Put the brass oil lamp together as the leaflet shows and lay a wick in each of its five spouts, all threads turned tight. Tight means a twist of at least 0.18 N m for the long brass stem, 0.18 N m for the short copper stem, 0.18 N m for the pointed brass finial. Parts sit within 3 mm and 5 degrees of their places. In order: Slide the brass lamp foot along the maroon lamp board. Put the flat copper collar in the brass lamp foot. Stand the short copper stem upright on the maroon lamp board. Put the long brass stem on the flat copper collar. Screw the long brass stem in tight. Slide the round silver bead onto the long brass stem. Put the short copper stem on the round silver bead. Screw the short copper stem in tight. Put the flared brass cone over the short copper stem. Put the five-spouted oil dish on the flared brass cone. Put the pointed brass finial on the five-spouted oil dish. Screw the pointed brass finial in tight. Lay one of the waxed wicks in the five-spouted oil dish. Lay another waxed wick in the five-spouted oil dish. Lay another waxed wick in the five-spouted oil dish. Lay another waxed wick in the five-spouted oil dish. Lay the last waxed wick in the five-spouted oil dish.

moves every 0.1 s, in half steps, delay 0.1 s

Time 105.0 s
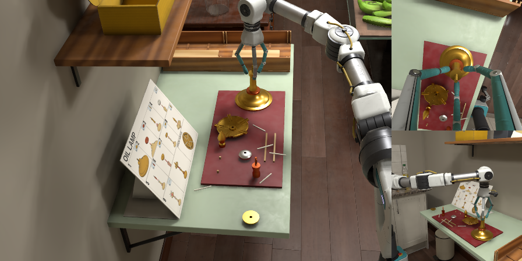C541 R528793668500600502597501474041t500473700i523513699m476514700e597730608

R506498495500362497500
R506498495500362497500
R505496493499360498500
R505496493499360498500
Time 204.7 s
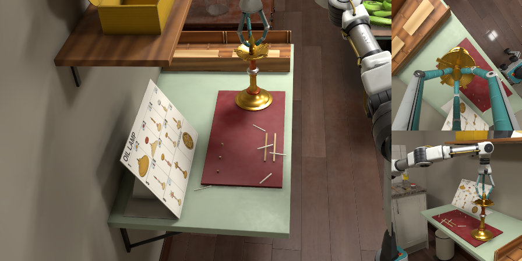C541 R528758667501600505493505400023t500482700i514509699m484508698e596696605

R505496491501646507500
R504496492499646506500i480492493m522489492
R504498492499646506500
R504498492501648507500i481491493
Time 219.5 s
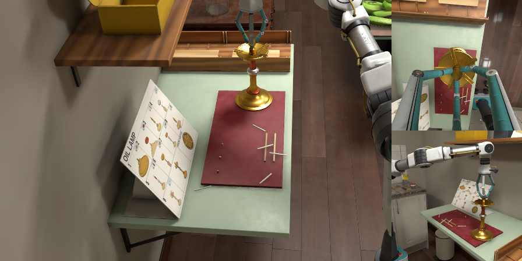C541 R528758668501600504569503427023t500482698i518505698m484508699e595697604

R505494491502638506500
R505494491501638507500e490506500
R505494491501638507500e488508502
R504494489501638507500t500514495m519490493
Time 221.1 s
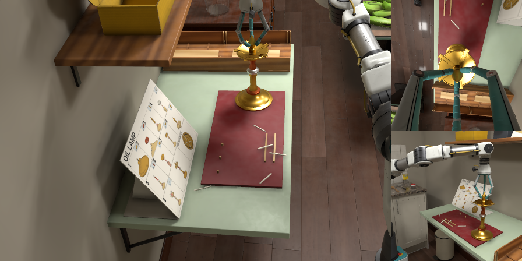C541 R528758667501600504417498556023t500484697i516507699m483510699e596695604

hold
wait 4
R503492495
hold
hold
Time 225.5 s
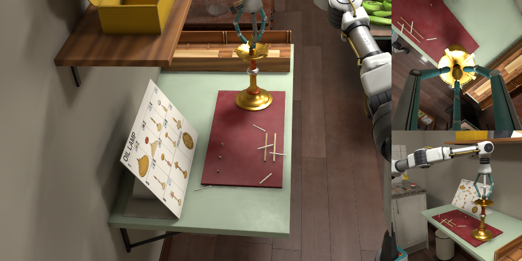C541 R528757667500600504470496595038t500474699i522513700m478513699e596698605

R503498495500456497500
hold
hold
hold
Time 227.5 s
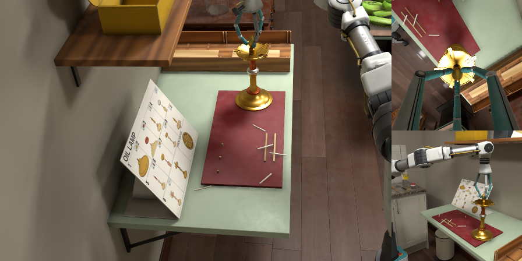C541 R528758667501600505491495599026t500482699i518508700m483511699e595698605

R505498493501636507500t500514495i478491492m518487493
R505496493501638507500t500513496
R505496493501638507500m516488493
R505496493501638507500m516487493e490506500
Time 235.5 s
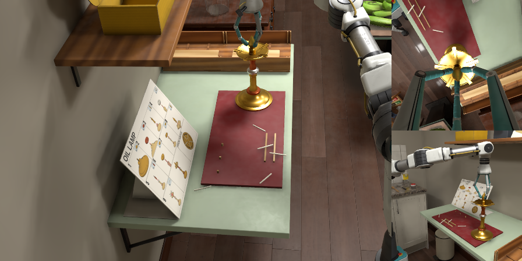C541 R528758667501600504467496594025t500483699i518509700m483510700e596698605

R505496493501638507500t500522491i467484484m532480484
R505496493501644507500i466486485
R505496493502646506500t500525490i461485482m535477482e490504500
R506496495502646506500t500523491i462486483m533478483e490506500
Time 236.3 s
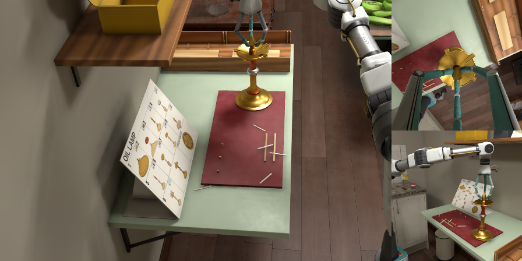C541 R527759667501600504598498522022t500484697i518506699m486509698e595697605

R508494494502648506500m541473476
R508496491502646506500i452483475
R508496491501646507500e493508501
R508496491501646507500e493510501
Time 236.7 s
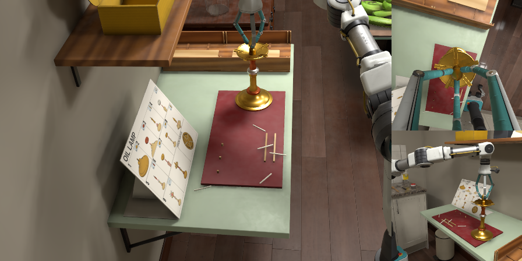C541 R527759668501600504579502438022t500483698i517506699m485509698e595697605

R508496491501648507500i452484475
R507496489502648506500
R507496489502648506500
R507496489502644506500i452486475
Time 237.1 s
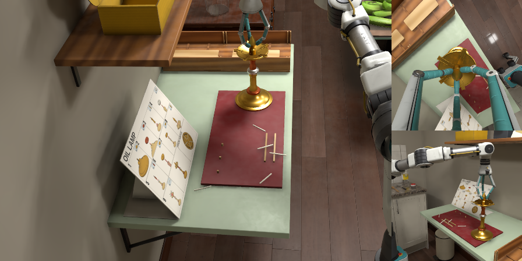C541 R528759668501600504502504400022t500483698i517506698m485509698e596697605

R507496489501626504500
R507496489501600504500i450488475m539470476
R507496489500562503500i449491475m537466476
Ri447494475m535463476
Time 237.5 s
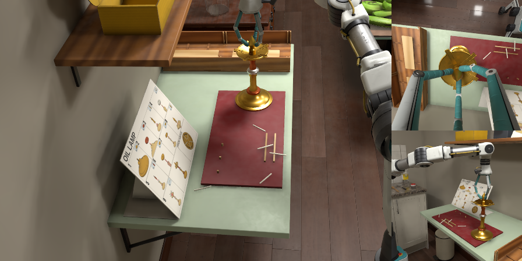C541 R528759668501600505437504423022t500484697i519501698m490514698e596696604

R507496487500512500500i446497476m533461476
Rt501531486i446497475m533459475
hold
Rt501531486i446498475m532458475
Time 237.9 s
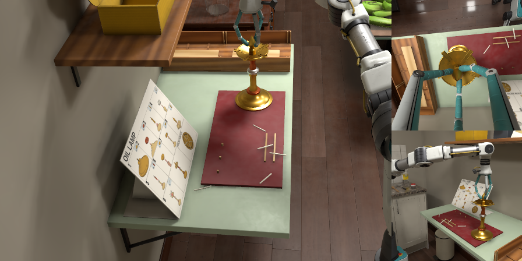C541 R528759668500600505431504428022t500484697i519502698m490514698e596696604

Rt501524491i457494482m530470482
Rt500509497i486498496m509489496
Rt500499500i501500500m500501500
Ri501501500m499501500
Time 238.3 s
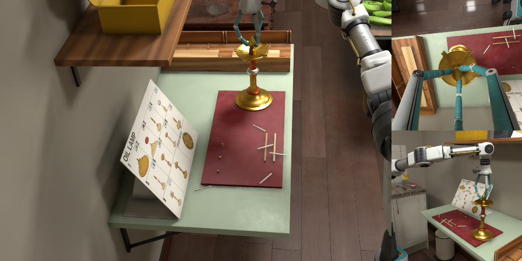C541 R527759668500600505431504428024t500482698i520501698m490514698e596696604

Rt500499500i501502500m499501500
Rt500499499i502502500m499500499
Rt500496500i505505501m494502500
Rt500493501i503507501m491501501
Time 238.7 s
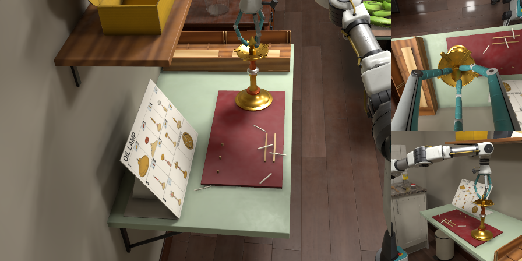C541 R528759667501600505430504428029t500479698i521503698m486515698e596696604

Rt500493501i502508501m491499501
Rt500496501i500506501m495498501
Ri500504501
hold
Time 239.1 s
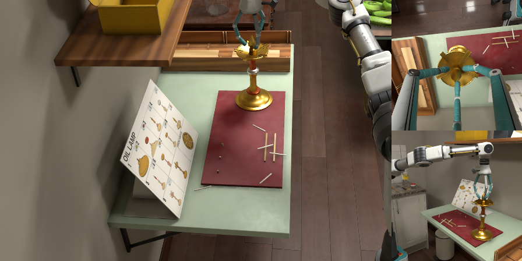C541 R528759667501600505430504428042t500472699i524512699m477515699e596696604

Ri500501500m499499500
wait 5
R503498495
hold
hold
hold
R503486495
R505472493
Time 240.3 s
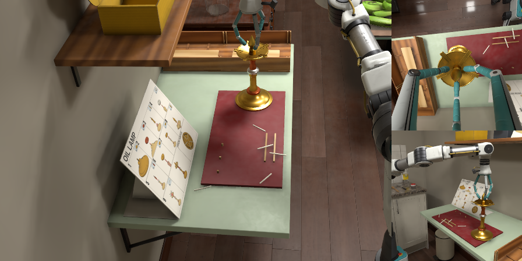C541 R528759667501600505430504428042t500472699i524513699m476514699e595696604

R505452493
R505438493
R505440493
R503452495
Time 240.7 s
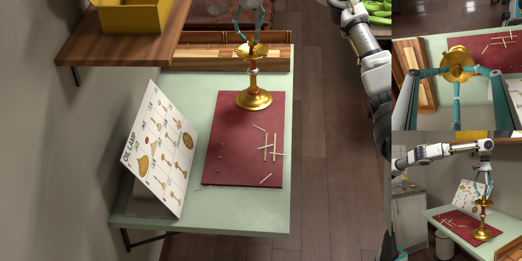C541 R528751667501600504430504428042t500472699i524513699m476514699e593692603

hold
R503486495
R505496493
hold
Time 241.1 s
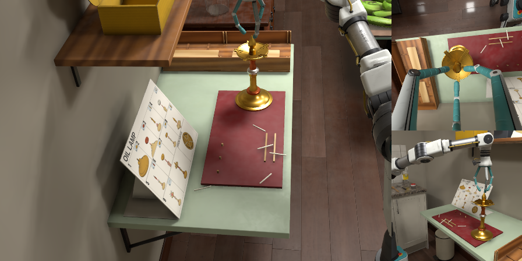C541 R528747667501600504430504428042t500472699i524513699m476514699e592690602

hold
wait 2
Rt500497501i503502501m497502501
Rt500480504i517511504m483510504
Rt500459505i538523505m462522505
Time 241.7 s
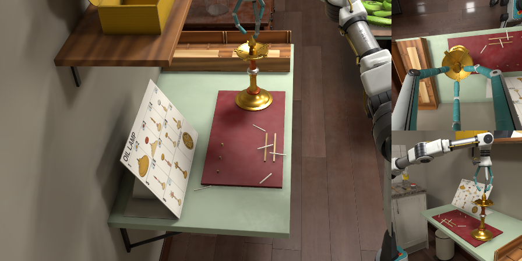C541 R528747667501600505430504428046t500470700i525514700m474515700e592690602

Rt500443501i550529500m453528501
Rt500457497i542524496m458524496
Rt500473495
Ri509505497
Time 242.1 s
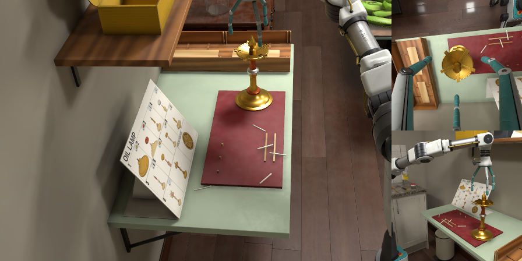C541 R528747667501600505430504428168t500410701i579546701m422545702e592690602

hold
hold
R504498486500496500500t500506500i496497500m504498500e498514504
R504498473500492500500t500511500i490494500m509495500
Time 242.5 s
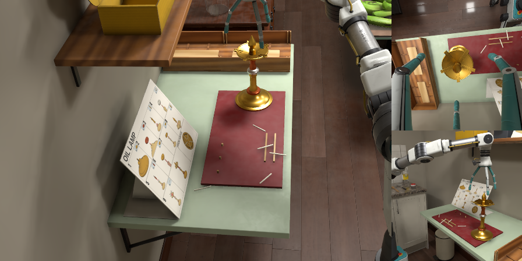C541 R528747667501600505431504428175t500405700i582548700m418547700e593690602

R504498453500486500500t500512500i490494500m509495500
R508500433500480500500t500511500i491495500m509495500
R508508407499470498500t500512500i491495500m509495500
R508520389499462498500t500511500i490495500m509495500
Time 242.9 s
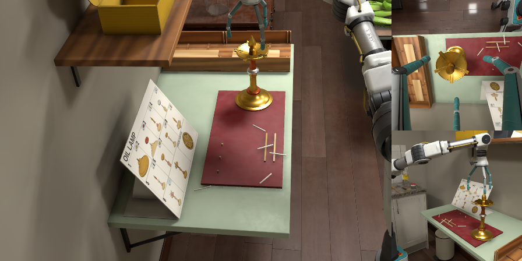C541 R528748657500600505439504421147t500421700i569540700m430540700e602693604

R508534376496456498500t500511500i491495500m509495500
R509542373496456498500t500511500i491495500m509495500e544602524
R508540394497462500500t500511500i491494500m509495500e523602520
R505534422499472498500t500511500i491494500m509495500e501602514
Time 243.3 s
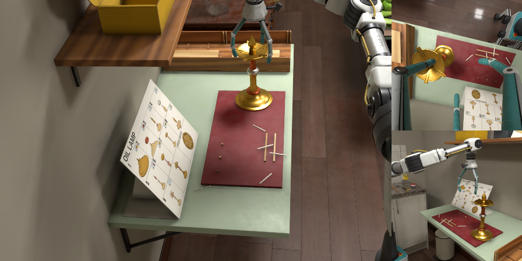C541 R529754637500600504461504408119t500436700i557533700m442534700e611708608

R502528442499478498500t500512500i490494500m509495500
R503526449499482498500t500512500i490495500m509495500
R506526449499482498500t500512500i490495500m509495500e494560502
R507538435499476498500t500512495i490494500m509494500e510546500
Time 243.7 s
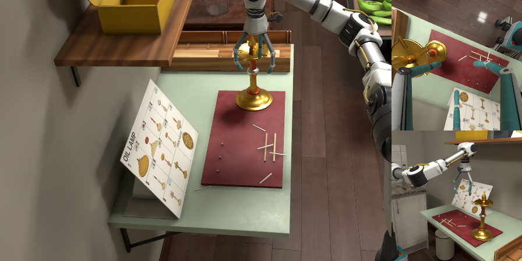C541 R528759628499600504473503404091t500451700i545526700m453527700e608725609

R510558413499466498500t500512485i490494495m510494500e519548498
R508580391497456500500t500512474i490494485m510494492e522564495
R507588387497454500500t500512474i490494475m511494482e523560494
R507588390497454500500t500511483i490494473m510494471e523542494
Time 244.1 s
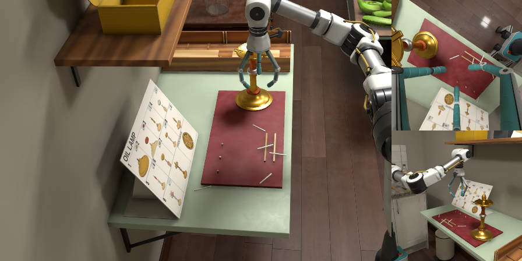C541 R529772612499600503495503400057t500468674i530517685m467519692e612733609

R507590390497454500500t500511494i491495483m509495476
R505590391497454500500t500509499i492495493m508495486
R506592393497454500500t500511500i492496499m509495496
R506590393497454500500t500506500i490494500m508495499
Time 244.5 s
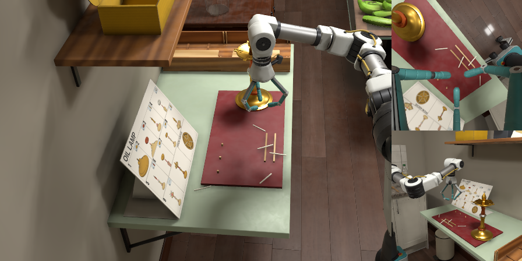C541 R530788593500600503523503403031t500482668i519511668m479512668e615738608

R505590391497454500500t500505499i495497499m510495499
R505590391497454500500t500502500i495497500m505497500
R502590391497454500500t500501500i499500500m501500500e473436508
R503586395497456500500t500504498i494497498m503498498e448376508
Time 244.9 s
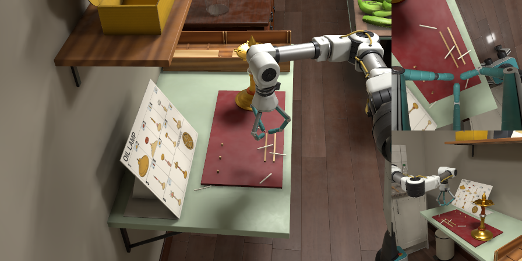C541 R531804575500600502549502413016t500487668i513507668m487508668e612733609

R504582402497460500500t500500499i499500500m502499500e416340498
R504578418497466500500t500499500m502499500e404370485
R500576436496474501500i502501501e414428482
R499564460
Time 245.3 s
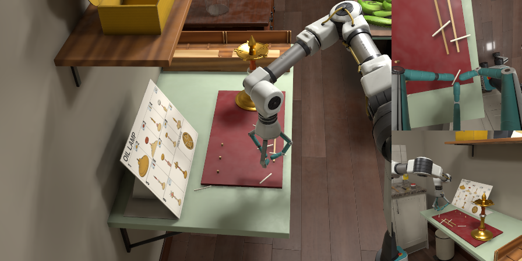C541 R531819560501600502567501426014t500486667i511507668m489507667e595706607

R501546482497494502500
R499526493
R500510497
hold
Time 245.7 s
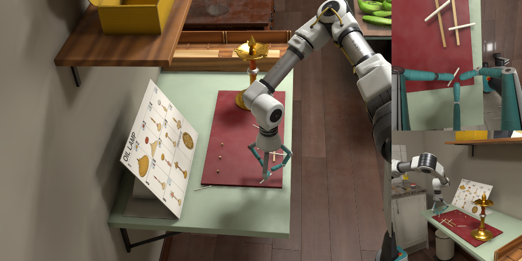C541 R531825558500600500569500427014t500486667i512507668m489507667e589705605

hold
hold
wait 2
R500498500
R498498501
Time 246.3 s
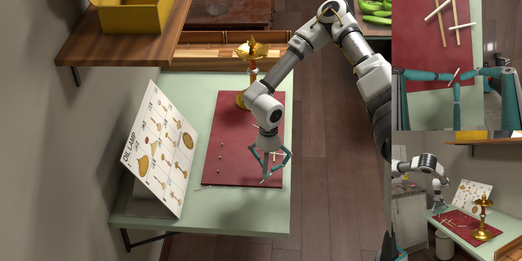C541 R531825558500600500569500427014t500486667i512507668m489507667e590705606

hold
hold
hold
R502504496
R502514496500498500500
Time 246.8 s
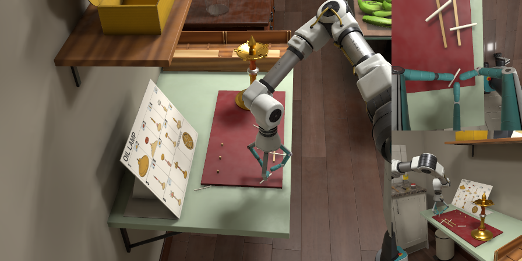C541 R531825558500600500569500427014t500486667i512507668m489507667e589705605

R500526497
R500534497
R502532499
R503524498
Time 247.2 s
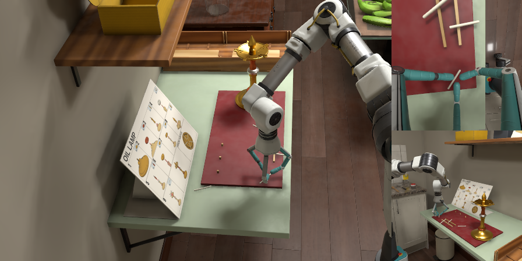C541 R531830558500600500569500428014t500486667i512507668m489507667e585705604

R503514498
hold
Rt500500501
hold
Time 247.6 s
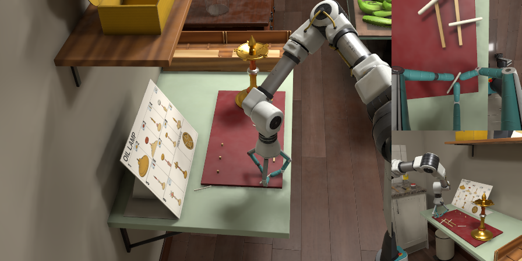C541 R531832558500600500569500428014t500487666i512507667m489507667e584706604

hold
Rt500504501i496497500m504497500
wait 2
Rt500504501i496498500m504498500
Rt500504501i496498500m504498500
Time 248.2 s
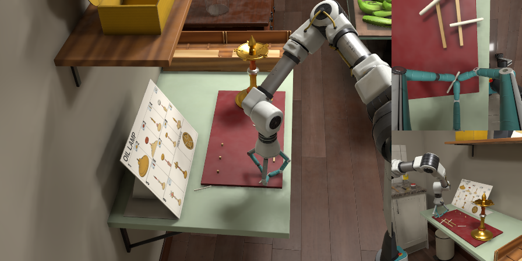C541 R530832559499600500569501428006t500489667i508504667m492504667e584706604

Ri496498500m504498500
Rt500500501i499499499m501500499
Rt500502499i497498498m503498498
Rt500503498i496497497m504497497
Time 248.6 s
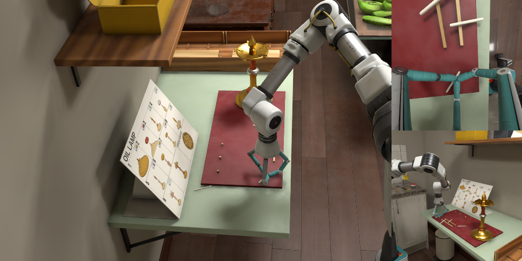C541 R530832558499600500569500428002t500491667i506503668m494503668e584706604

Rt500504498m505497497
R505502496
hold
hold
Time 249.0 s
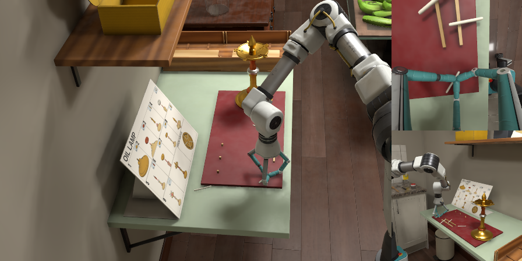C541 R530832558500600500569500428001t500492666i506502667m495502667e584706604

R503492498
R505482496
R503458498
R502432496500498500500
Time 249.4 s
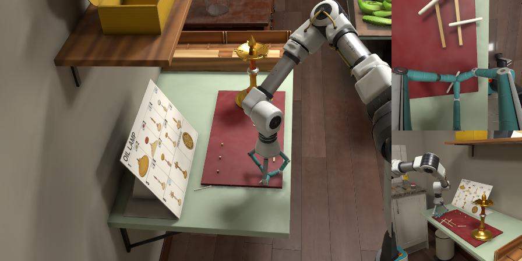C541 R531831558500600500569500428001t500492666i506503667m495503667e586705605

R499396493503494500500
R498368491503490500500e562498510
R497346487504484499500e559494509
R497338487504482499500e542488502
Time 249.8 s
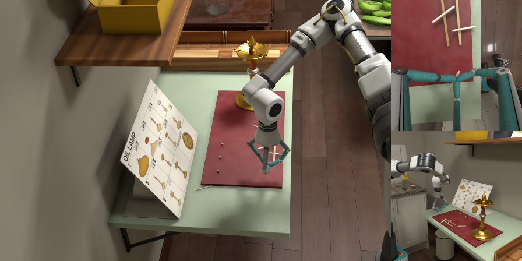C541 R530813558499600501572501431001t500492666i506503667m495503667e596704606

R496332485506482498500e529468498
R494330487506482498500e515456490
R496330488506482498500
R495330494506480498500
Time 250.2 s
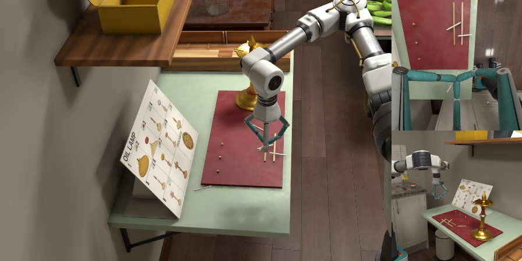C541 R529784556499600504579503439001t500492666i506503667m495503667e600697605

R495332507506480498500
R494336525506478498500
R496350557506476498500e526482494
R496368588507476499500e528504503
